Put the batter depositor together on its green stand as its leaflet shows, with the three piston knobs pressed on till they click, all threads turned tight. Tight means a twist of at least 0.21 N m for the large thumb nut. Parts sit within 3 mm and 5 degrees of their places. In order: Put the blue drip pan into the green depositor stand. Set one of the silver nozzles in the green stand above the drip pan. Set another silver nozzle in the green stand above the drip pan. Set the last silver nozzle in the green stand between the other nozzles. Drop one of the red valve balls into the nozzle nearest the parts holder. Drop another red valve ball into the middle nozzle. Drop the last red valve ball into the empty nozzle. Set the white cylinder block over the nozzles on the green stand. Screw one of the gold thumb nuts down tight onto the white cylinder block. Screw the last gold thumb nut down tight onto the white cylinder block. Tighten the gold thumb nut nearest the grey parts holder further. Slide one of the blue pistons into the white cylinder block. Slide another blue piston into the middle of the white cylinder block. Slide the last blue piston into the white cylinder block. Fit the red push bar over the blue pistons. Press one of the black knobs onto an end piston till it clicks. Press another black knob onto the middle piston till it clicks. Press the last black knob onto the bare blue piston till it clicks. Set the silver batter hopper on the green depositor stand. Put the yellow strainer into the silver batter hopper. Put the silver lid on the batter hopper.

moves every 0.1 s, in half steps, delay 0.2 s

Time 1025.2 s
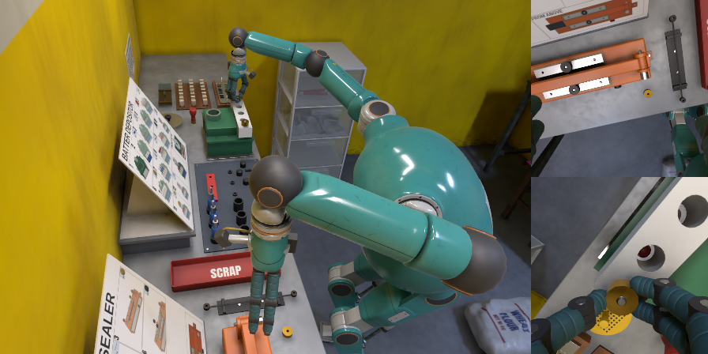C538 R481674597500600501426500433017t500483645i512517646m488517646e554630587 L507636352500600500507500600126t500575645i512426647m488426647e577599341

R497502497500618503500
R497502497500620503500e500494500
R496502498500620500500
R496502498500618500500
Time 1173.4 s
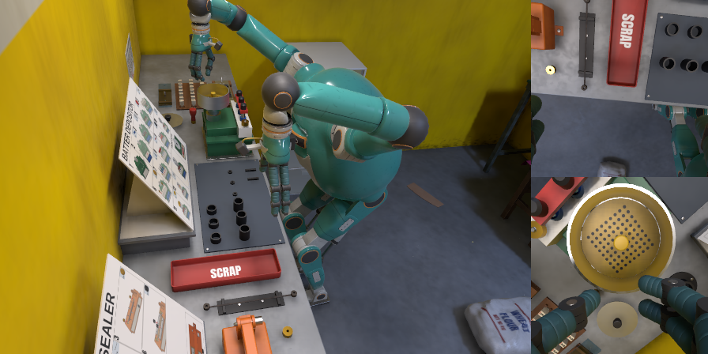C538 R447645579503600497454499411032t500475646i512524647m488524647e476615645 L510636418500600500474500597126t500575645i512426647m488426647e580599431

R416592553503500503500
R419594553503500503500
R423592549e493530504
R430590545503500503500
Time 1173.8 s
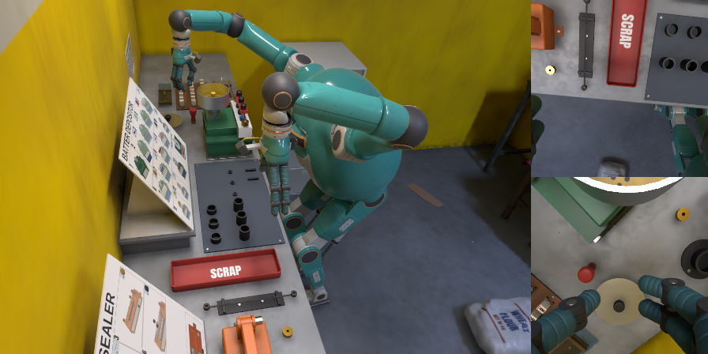C538 R426667592502600499454500411032t500475646i512524647m488524647e474624648 L510635418500600500474500597126t500575645i512426647m488426647e580599431

R440580539
R452568531
R465554521
R477544513
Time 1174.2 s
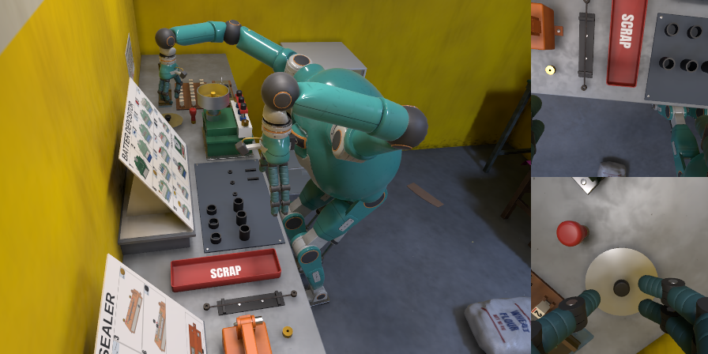C538 R414683600501600500454501411032t500475646i512524647m488524647e471630646 L510635418500600500474500597126t500575645i512426647m488426647e580599431

R486530508
R494514503
R500504500501500501500
hold
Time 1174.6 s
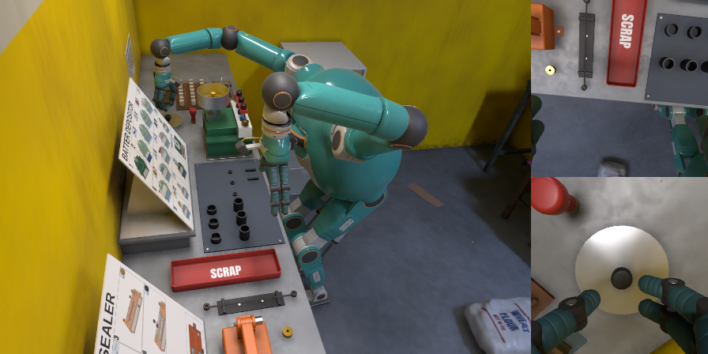C538 R409691602501600500454500411032t500475646i512524647m488524647e470634646 L510635418500600500474500597126t500575645i512426647m488426647e580599431

hold
R499518499499500501500
R497536500
R499542501
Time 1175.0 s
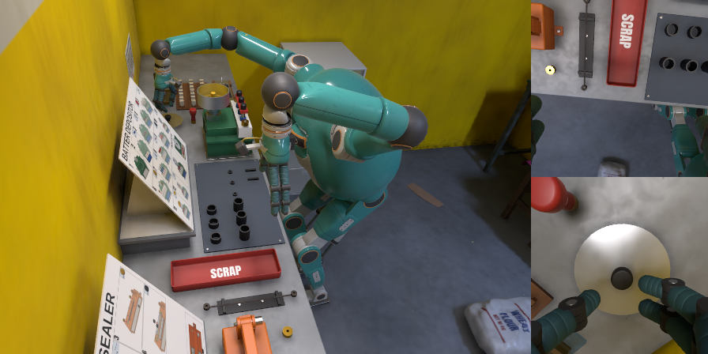C538 R409692602500600500454500411032t500475646i512524647m488524647e470634646 L510635418500600500474500597126t500575645i512426647m488426647e580599431

R500538500
R501530499
R500522500
R500512500
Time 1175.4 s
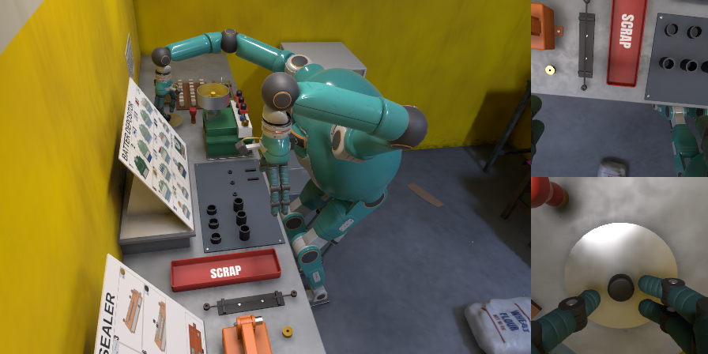C538 R409700602500600500454500411032t500475646i512524647m488524647e470637646 L510636418500600500474500597126t500575645i512426647m488426647e580599431

hold
hold
hold
Rt500506500i500495500m500495500
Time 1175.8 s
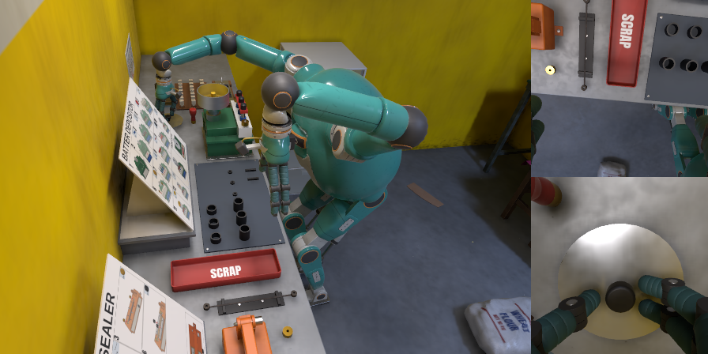C538 R409702602500600500454500411032t500475646i512524647m488524647e470638646 L510635418500600500474500597126t500575645i512426647m488426647e580599431

hold
Ri500495500m500495500
Rt500506500i500495500m500495500
Rt500506500i500495500m500495500
Rt500501500i500495500m500495500
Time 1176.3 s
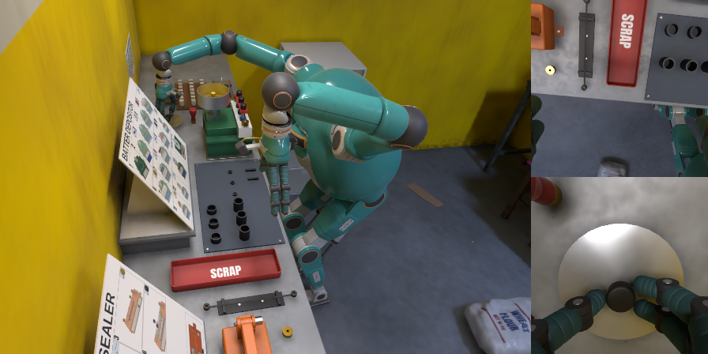C538 R409702602500600500454500411021t500481646i512519647m488519647e470638646 L510636418500600500474500597126t500575645i512426647m488426647e580599431

Rt500504499i500497499m500497499
Rt500510496i500493497m500493497
Rt500517493i500489496m500490496
Rt500518492i500488495m500488495
Ri500487495
Rm500488495
hold
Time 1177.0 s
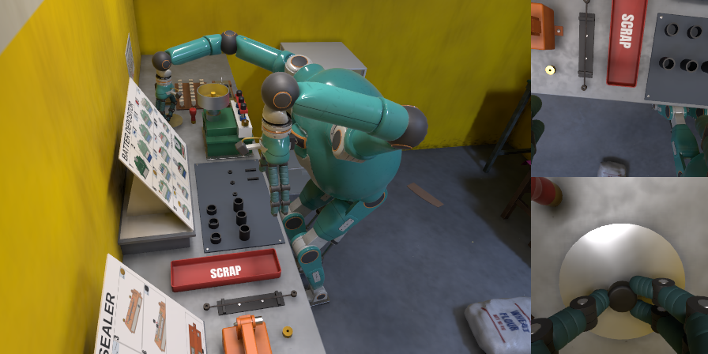C538 R409702602500600500454500411015t500484645i512516647m488516646e470638646 L510636418500600500474500597126t500575645i512426647m488426647e580599431

Rm500488496
hold
R500490500
R500474500
R500454500e501476499
R501436499e504468499
R507418493
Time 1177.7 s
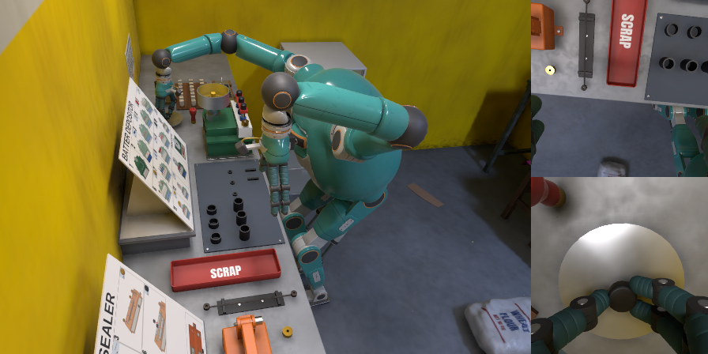C538 R409696602500600500454500411015t500484645i512516647m488516647e470636646 L510636418500600500474500597126t500575645i512426647m488426647e580599431

R516400488
R528392483
R538384476
R549386468e512454495
